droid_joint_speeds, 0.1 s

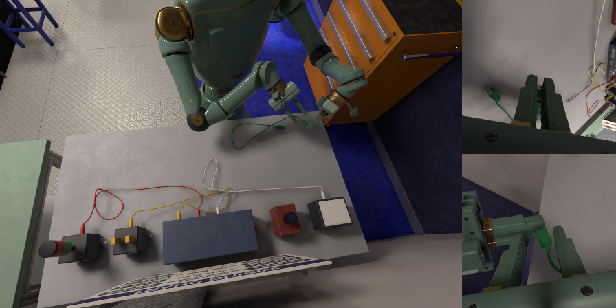R joints 62 15 -70 120 37 -105 -47, 519 38 156, 82 31 -48, -1 -83 -56, 33. L joints 58 19 -31 89 105 -111 -82, 570 70 120, 10 -63 -77, 31 -72 63, 7. Torso joints 275. Base. Camera 744 -452 840, -31 24 -92, 54 84 4

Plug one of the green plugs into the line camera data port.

[0.00, 0.05, -0.01, -0.01, -0.06, 0.16, -0.03, 0.70, -0.01, -0.09, 0.31, -0.37, 0.36, 0.03, -0.92, 1.00, 0.000, 0.000, 0.000, 0.00]
